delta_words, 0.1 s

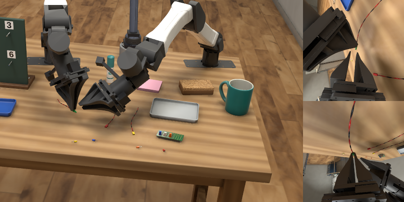R -178 690 1165, 42 80 -43, 70 1 71, 6. L -143 676 1159, -74 58 -34, 46 81 37, 17. Camera 742, 4 49 87, 100 -8 0

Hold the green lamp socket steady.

R close 3 L left 4 down 8 near 1 tipaway 2 ccw 1 tipleft 1
